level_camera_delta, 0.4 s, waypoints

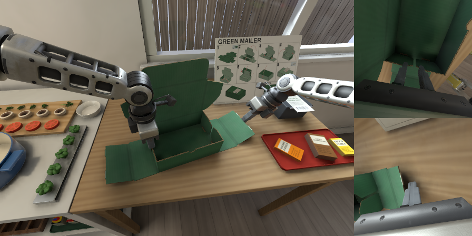R 288 452 425, -43 90 6, 86 39 32, 0. L -89 390 277, -1 100 5, 35 5 -94, 29. Base. Head -7 46. Camera 473, 0 72 70, 100 0 0

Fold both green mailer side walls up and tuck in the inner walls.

R462458487490500528501 L499509500500500500502 B500500499
